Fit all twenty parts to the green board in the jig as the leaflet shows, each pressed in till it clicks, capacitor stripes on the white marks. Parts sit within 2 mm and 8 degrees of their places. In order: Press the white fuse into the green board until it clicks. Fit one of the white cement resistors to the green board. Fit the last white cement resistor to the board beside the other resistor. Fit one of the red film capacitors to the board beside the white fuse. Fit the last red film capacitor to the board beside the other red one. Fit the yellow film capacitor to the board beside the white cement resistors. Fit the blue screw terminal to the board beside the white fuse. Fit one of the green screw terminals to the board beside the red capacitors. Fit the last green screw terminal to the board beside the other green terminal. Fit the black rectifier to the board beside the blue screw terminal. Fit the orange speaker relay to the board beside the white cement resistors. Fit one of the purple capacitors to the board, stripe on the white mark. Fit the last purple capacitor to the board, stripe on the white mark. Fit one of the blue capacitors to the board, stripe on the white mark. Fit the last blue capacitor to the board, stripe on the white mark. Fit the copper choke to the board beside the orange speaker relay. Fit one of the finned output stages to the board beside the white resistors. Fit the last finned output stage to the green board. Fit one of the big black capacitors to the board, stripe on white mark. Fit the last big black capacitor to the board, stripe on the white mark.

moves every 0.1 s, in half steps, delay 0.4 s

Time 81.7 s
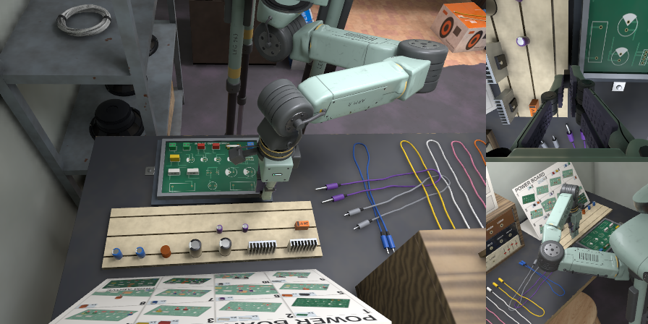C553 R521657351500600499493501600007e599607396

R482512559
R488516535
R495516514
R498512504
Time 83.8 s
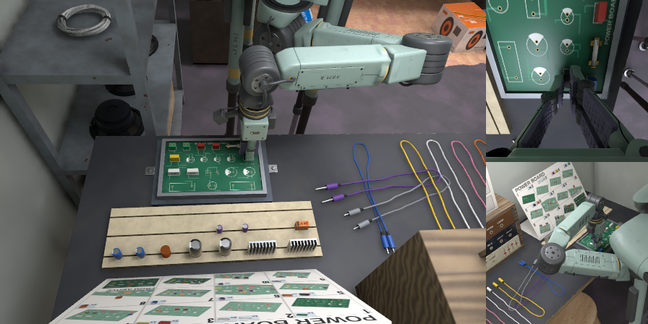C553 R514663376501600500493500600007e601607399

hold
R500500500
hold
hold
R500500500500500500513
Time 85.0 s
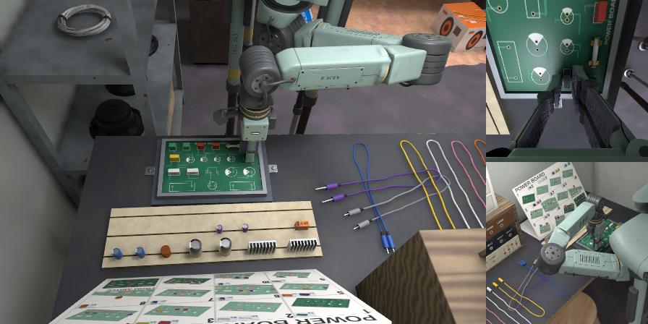C553 R514663376501600500493500600020e601607399

R511470483
R529472456
R543480431
R552490418
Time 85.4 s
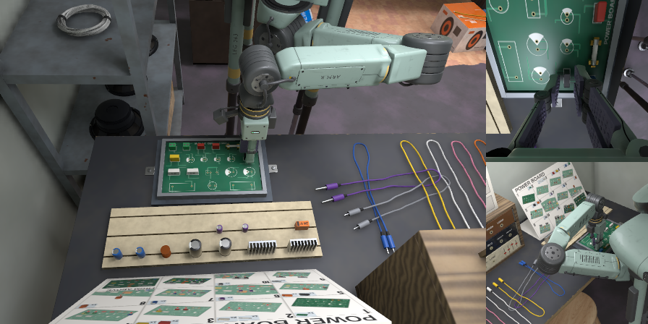C553 R514661376501600500493500600020e601606399

R554498416
R556500414498498500500
R554502414
R554502414
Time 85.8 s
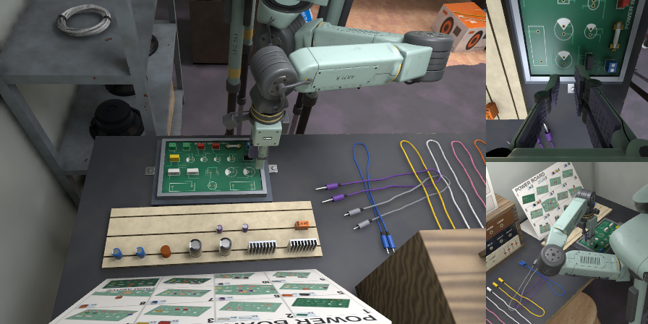C553 R522656364501600501493499600020e603607401

R552502418
R549502424498500500500
R538506439
R527512456
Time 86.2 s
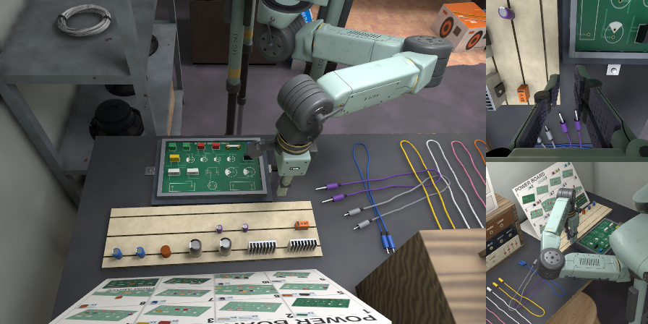C553 R534656346500600501492499600020e604610400

R516516473
R507516487
R500510498
hold
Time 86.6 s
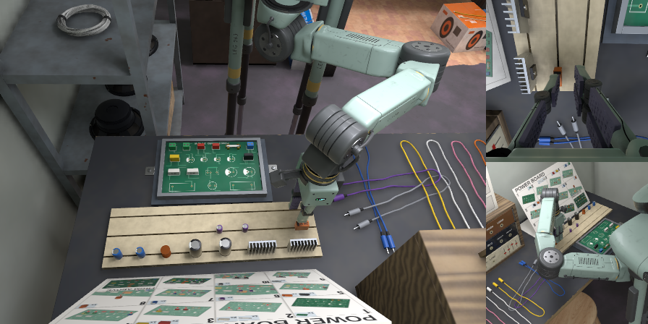C553 R542658333500600501492499600020e602612398

hold
hold
R502514500
R502524500
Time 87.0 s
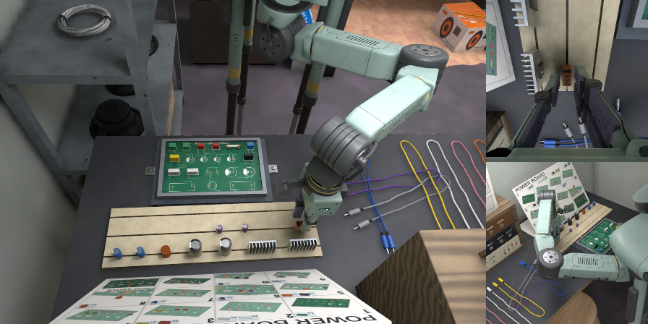C553 R543660331500600500492500600020e602613398

R500524500
R500514500
R500506500
hold
hold
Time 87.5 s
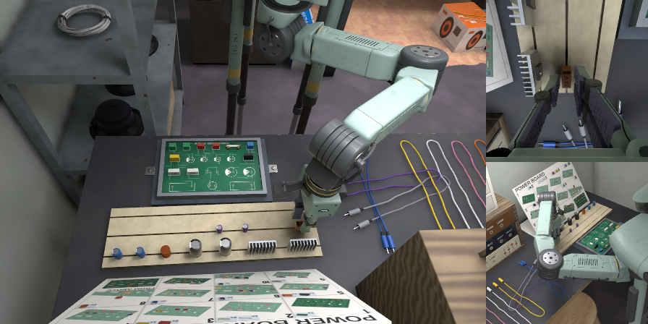C553 R543663331500600500492500600020e603615398

R500500500500500500480
hold
hold
hold
hold
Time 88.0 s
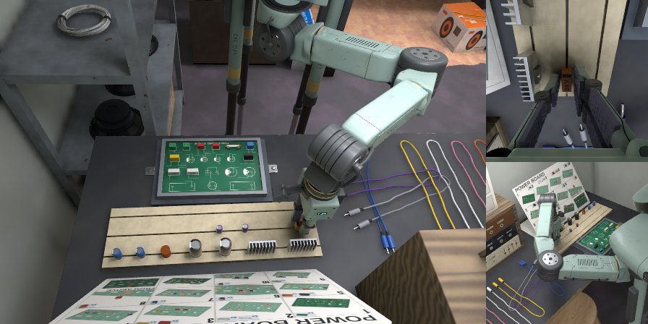C553 R543664331500600500492500600020e603615398

hold
hold
hold
hold
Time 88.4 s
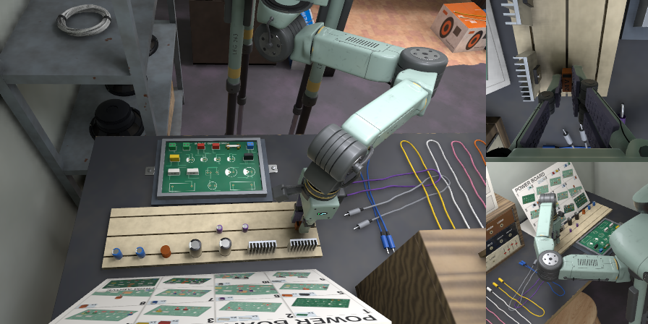C553 R543664331500600500492500600013e603615398

hold
R500496500
R498482500
R492466505
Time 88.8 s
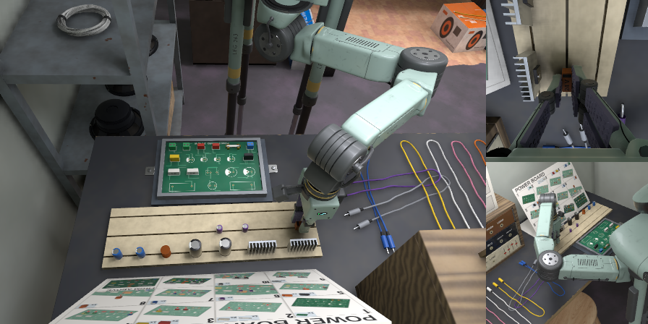C553 R543664331500600500492500600012e603615398

R464462525
R433470545
R412482558
R408494561
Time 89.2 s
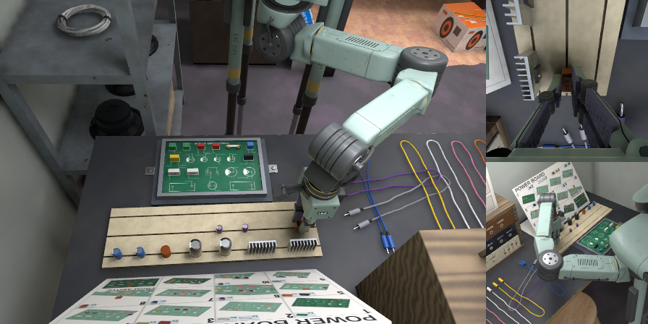C553 R543662331500600500492500600012e602614398

R408498561
R406500563502502502500
R406500563
R408500561
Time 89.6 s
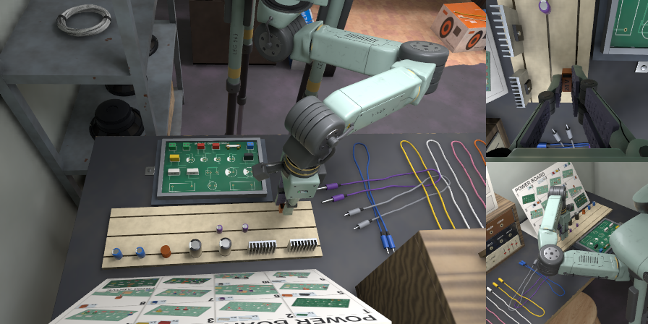C553 R529656341501600500492501600012e598609395

R412500558
R422502552
R437510541
R456516529
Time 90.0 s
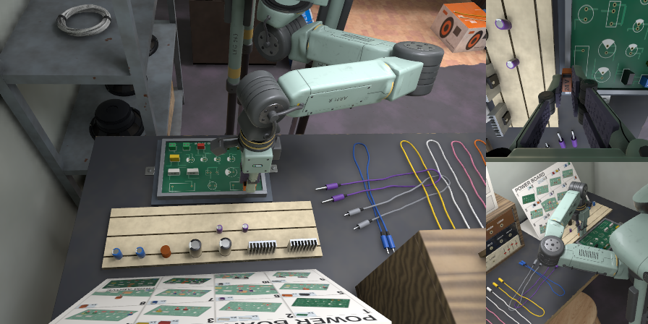C553 R512656352500600500493500600012e593606390

R479516514
R494512504
R500508500
hold
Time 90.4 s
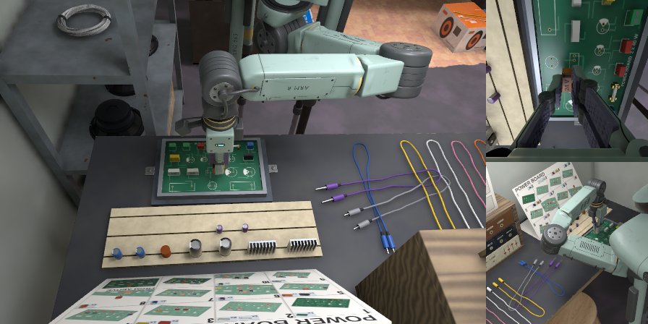C553 R494658364500600500493500600012e581603383

hold
hold
R502500500
R502502500498500502500
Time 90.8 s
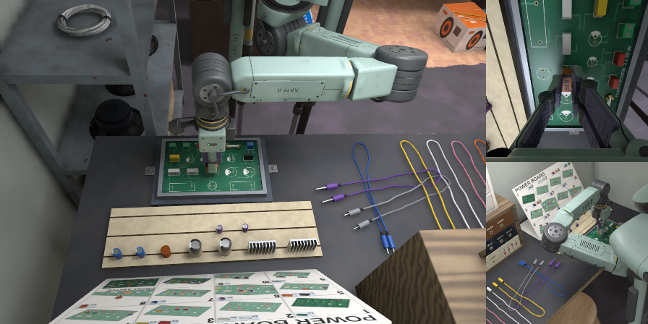C553 R492660365500600501493499600012e581604382

R500504500
R500506500
R500510500
R500512500
R500512500
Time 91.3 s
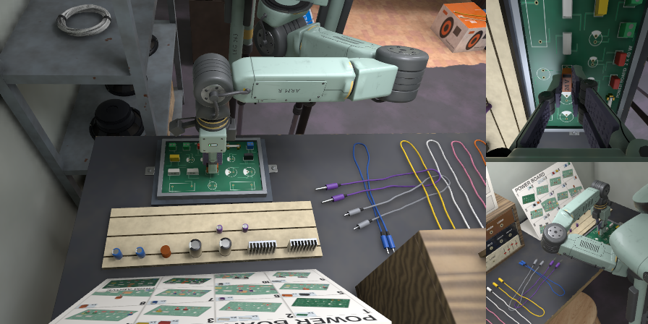C553 R493660365499600500493500600012e582604382

R500510500
R500512500
R500516500
hold
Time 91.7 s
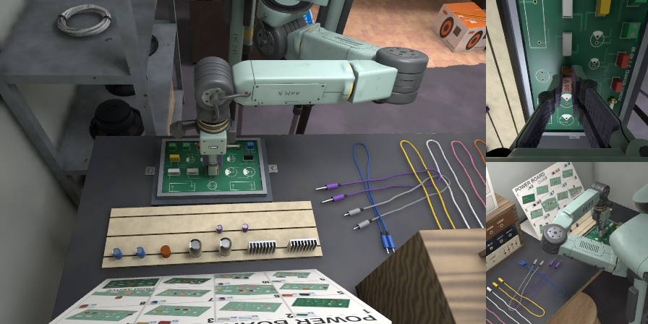C553 R493662365499600500493500600012e582605382

hold
R500508500
R500502500
R500500500
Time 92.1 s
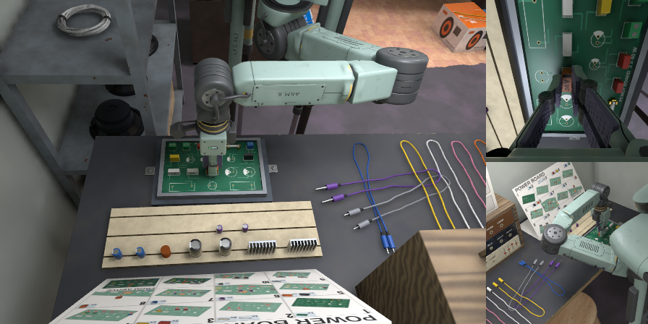C553 R493663365499600500493500600012e582605382

hold
hold
R500500500500500502510
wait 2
R500500500500500500500
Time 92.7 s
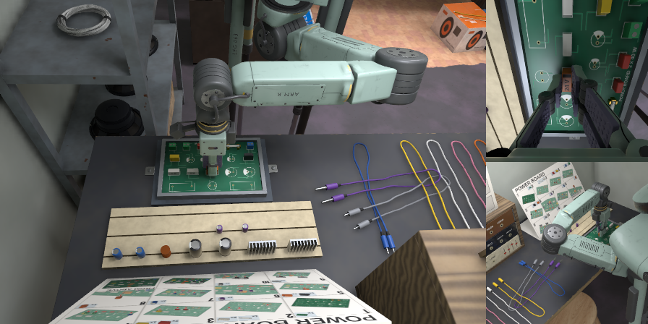C553 R493663365499600500493500600012e582605382

R500492500
R500478498
R509468483
R523462456
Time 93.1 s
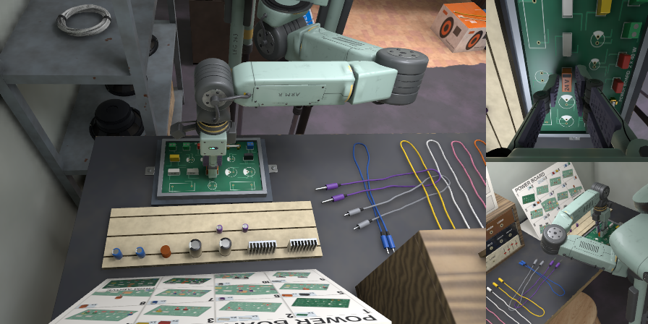C553 R493663365498600500493500600022e582605382

R537470431
R544486419500500498500
R548498410
R548500410
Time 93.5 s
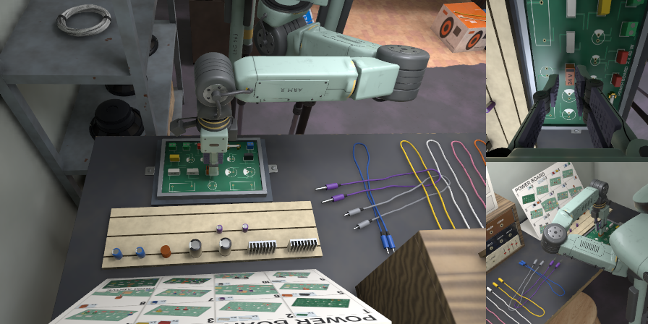C553 R495657361499600500493500600022e583603383

R544502417
R542506421500498498500
R532514438
R523522458498500498500
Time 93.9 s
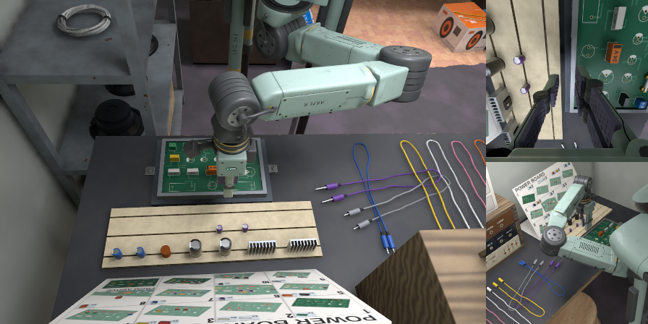C553 R504655343499600500493499600022e584606384

R510522477
R503518492
R500512498
hold
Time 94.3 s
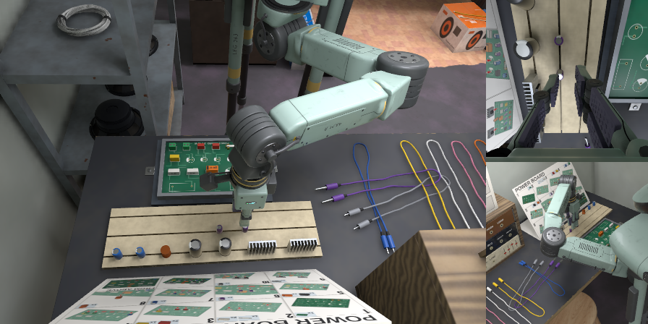C553 R511657330500600501492499600022e584608382

hold
hold
R498514500
R498526500500500498500
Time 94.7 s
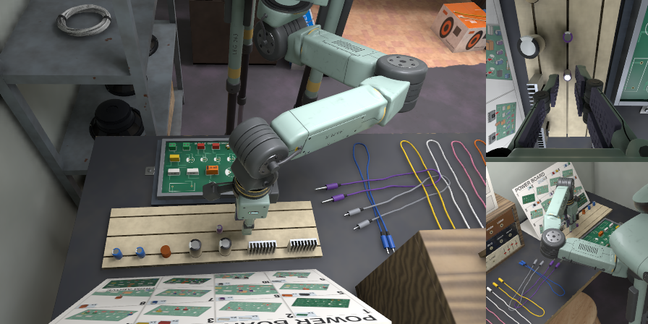C553 R512660329500600500492500600022e584609382

R500526500
R500514500
hold
hold
hold
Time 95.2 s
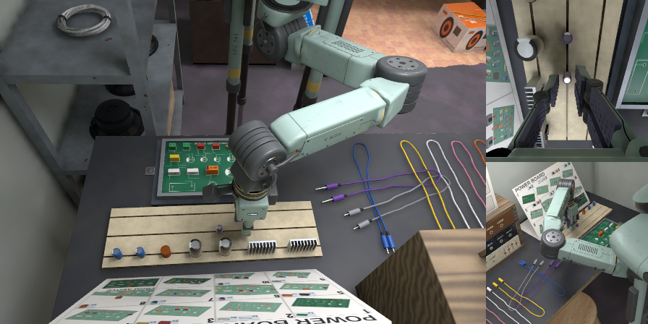C553 R512663329501600500492500600022e584611381

R500500500500500500478
hold
hold
hold
hold
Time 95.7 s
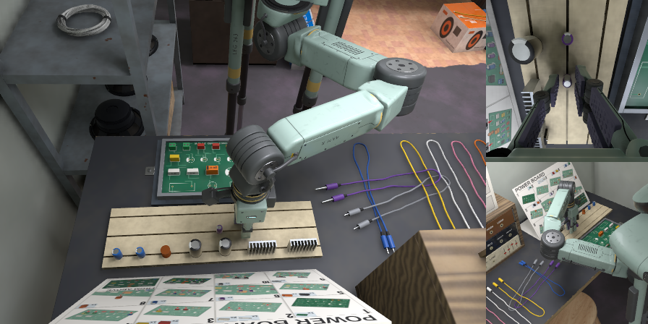C553 R512664329501600500492500600022e584611381

hold
hold
hold
hold
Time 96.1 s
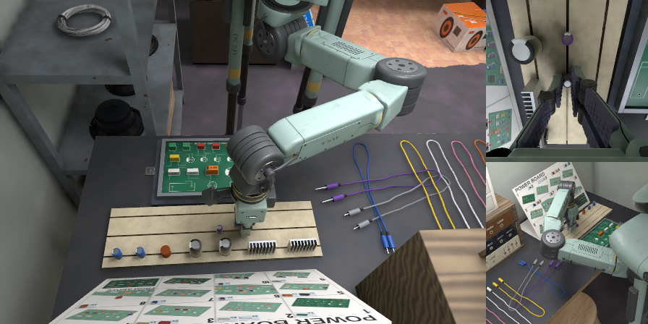C553 R512664329501600500492500600011e584611381

hold
R500492500
R500478500
R495460514
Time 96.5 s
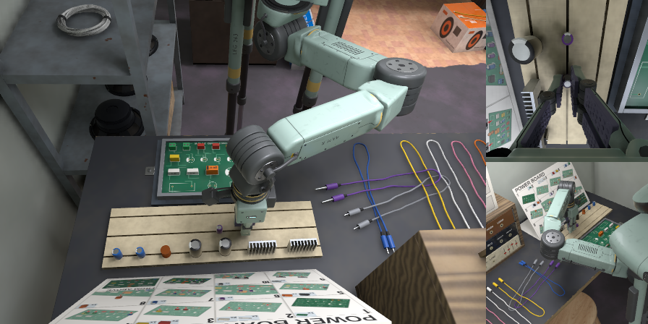C553 R512664329501600500492500600010e584611381

R487448539
R477450564
R470464582
R467482593502502502500
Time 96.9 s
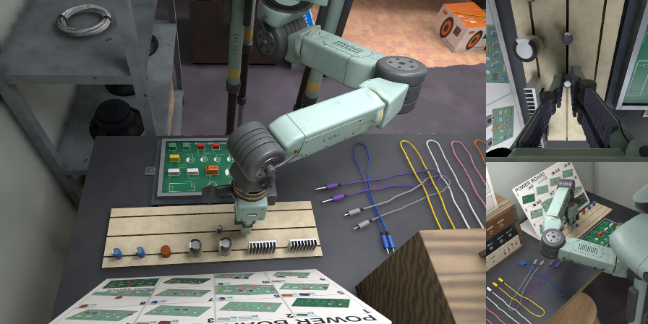C553 R511660330501600500492500600010e584609382

R467494595e509494509
R467498597e504494506
R465502597
R466508591
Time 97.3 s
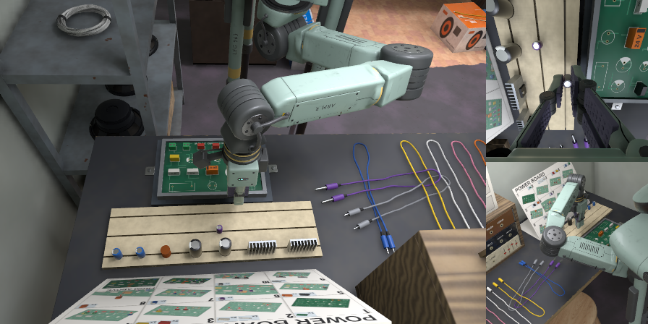C553 R506652345501600499493501600010e586603385

R470518582
R478526562
R487532539
R493530517
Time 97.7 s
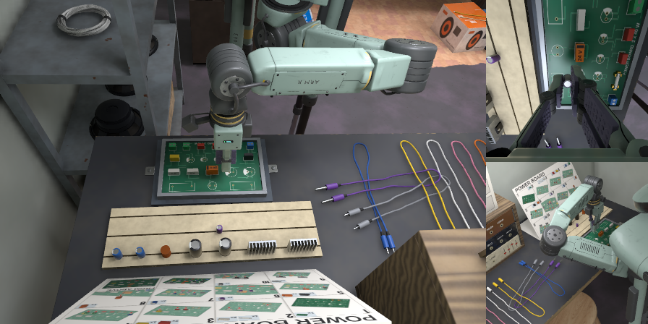C553 R498653365501600499493501600010e586601386

R496522506
R498512502
hold
hold
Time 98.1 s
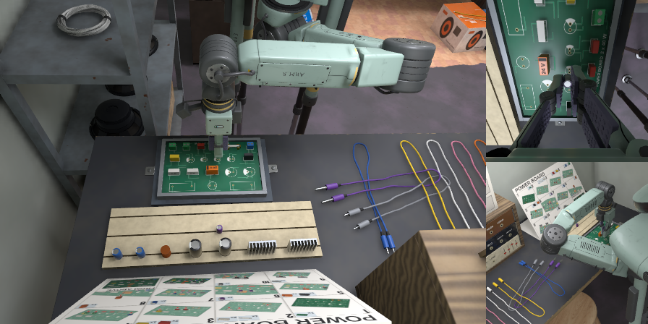C553 R495659374500600500493500600010e585602385

hold
R500500500498488500500
R500502500498478498500
R500504500500482498500
R500506500500492500500
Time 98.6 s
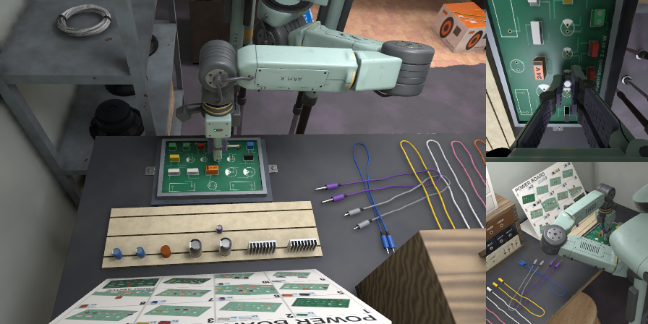C553 R495660375500600500493500600010e585603385

R500510500
R502512500
R500512500
R500510500
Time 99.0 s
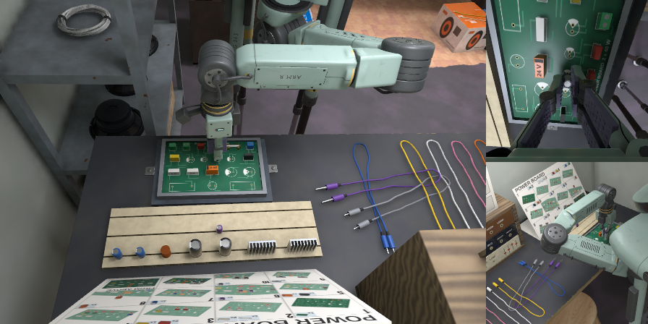C553 R495661375501600500483500598010e584601385

R500510500
R500514500
R500516500
R500514500
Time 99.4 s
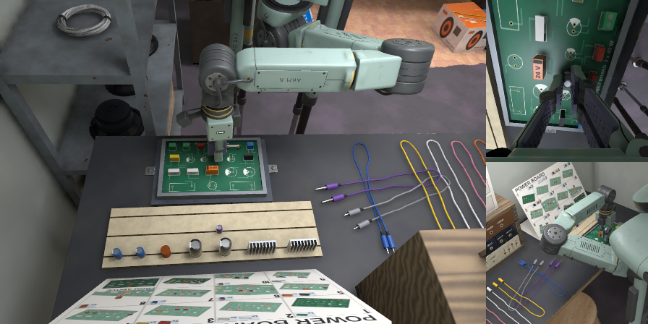C553 R495663375501600499482501598010e585602385

R500506500
R500500500
R500498500
hold
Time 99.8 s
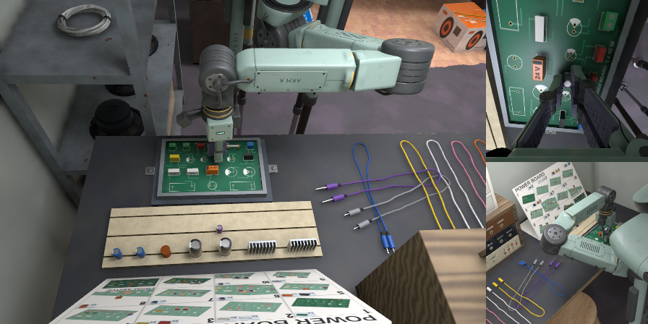C553 R495663375501600499482501598010e585602385

hold
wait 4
R500498502500500500512
hold
hold
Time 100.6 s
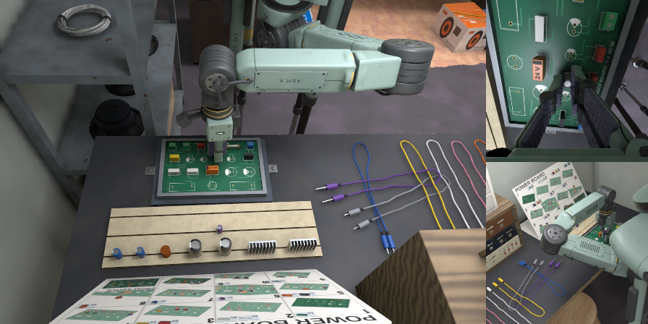C553 R495663375501600499482501598010e585602385

hold
hold
hold
R500492500
R500478500
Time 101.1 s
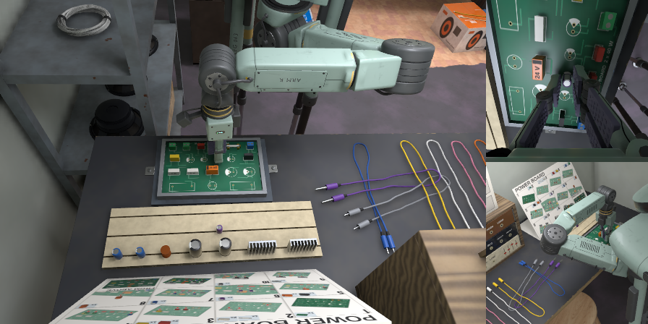C553 R495663375501600499482501598022e585602385

R501462488
R502448468500502500500
R504454444500506500500
R504474419500506500500
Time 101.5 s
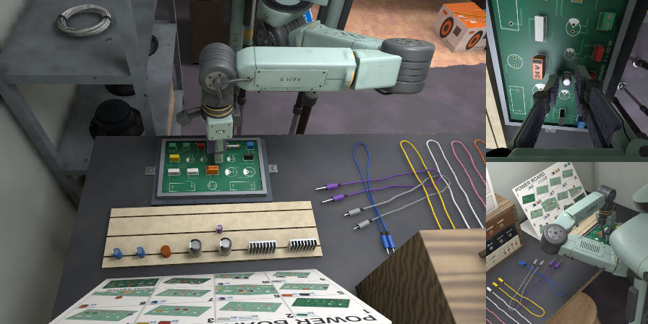C553 R495661375501600500482501598022e585601386

R507492403500506500500
R509500395500506500500
R507502397500508500500
R507502397500508500500
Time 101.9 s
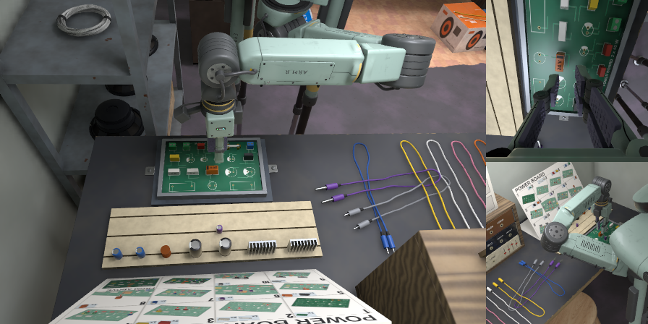C553 R496652364500600500485500599022e583599385

R505508403498506500500
R506518413498504500500
R505528433
R503534460498502500500
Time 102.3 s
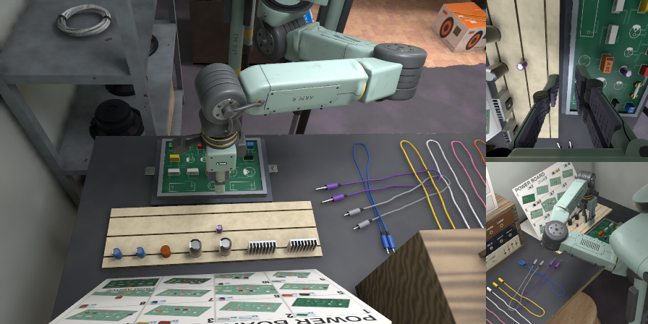C553 R497652342500600501490499599022e578603380

R501532480
R500522494
R500512498
hold
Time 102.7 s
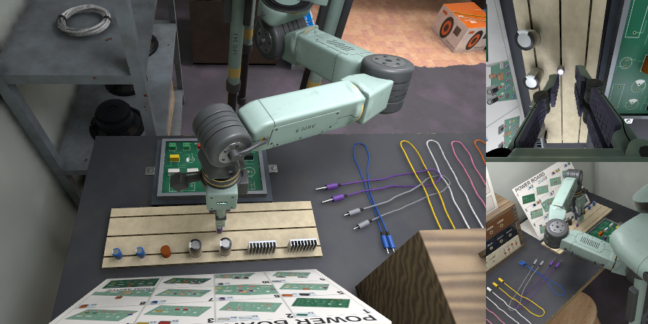C553 R498657328500600501492499600022e574607376

hold
hold
R500514500
R498526500
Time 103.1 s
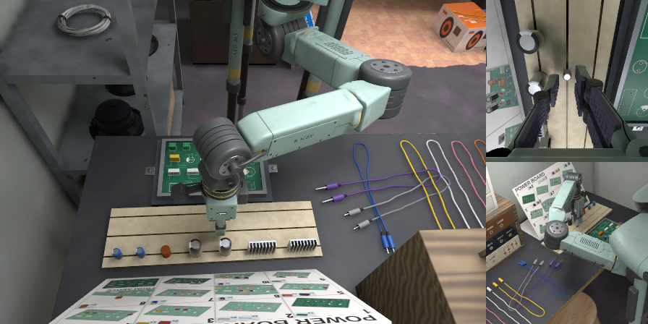C553 R498660327500600500492500600022e574609376

R498526500
R498514500
R500506500
hold
hold
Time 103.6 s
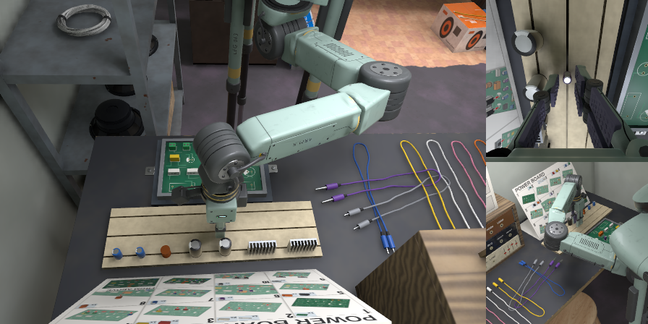C553 R498664327500600500492500600022e574610376

hold
R500500500500500500478
hold
hold
hold
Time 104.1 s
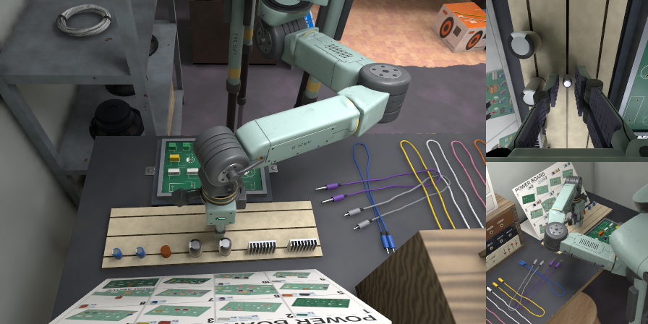C553 R498664327500600500492500600022e574611376

hold
hold
hold
hold
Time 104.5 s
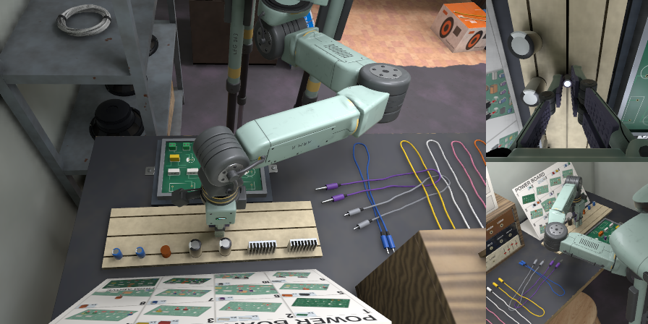C553 R498664327500600500492500600011e574611376

hold
hold
R500492502
R500478502
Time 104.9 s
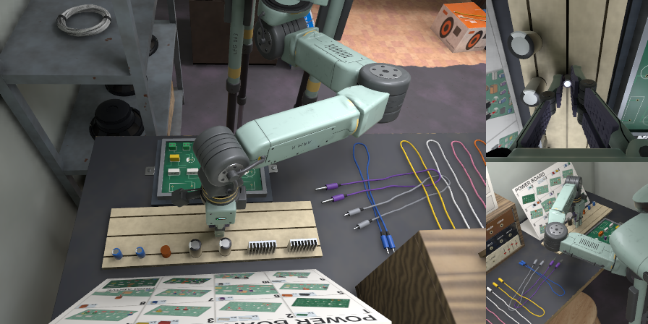C553 R498664327500600500492500600010e574611376

R497460514
R491446537
R484448563
R480466584
R479482594502502500500
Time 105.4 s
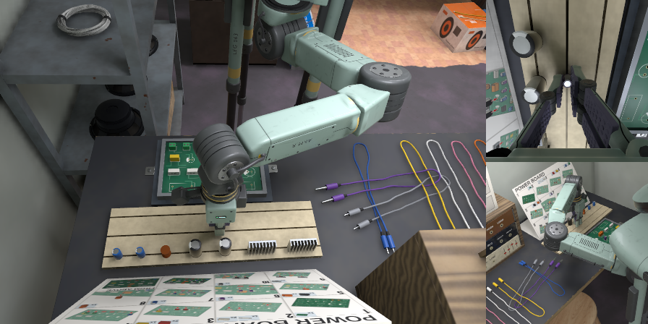C553 R498662328500600500492500600010e574609376

R477492598
R477498598
R477502598
R479508592
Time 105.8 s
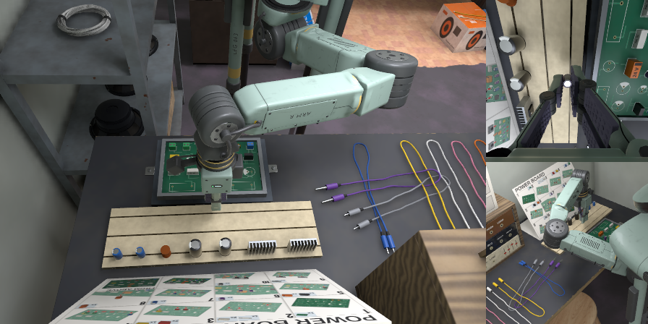C553 R495652342500600499493501600010e577603380

R480516582
R482526563
R489532539
R495532518
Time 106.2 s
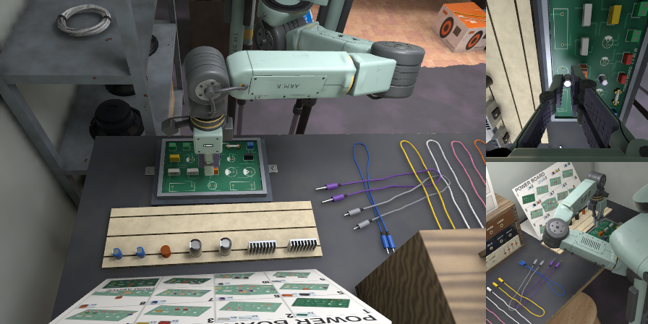C553 R490652362500600499493501600010e578600382

R498522506
R500512502
hold
hold
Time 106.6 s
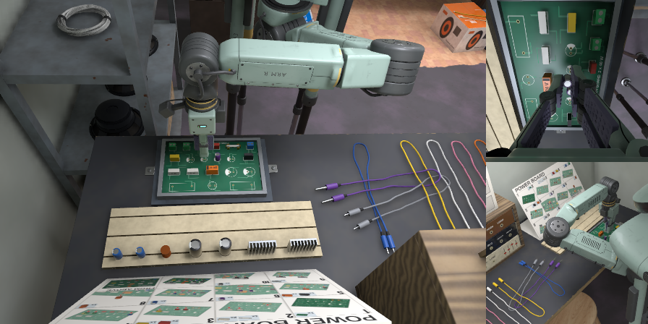C553 R487658374500600500493500600010e577600381

hold
R500502498498492498500
R500502498498484498500
R500504500
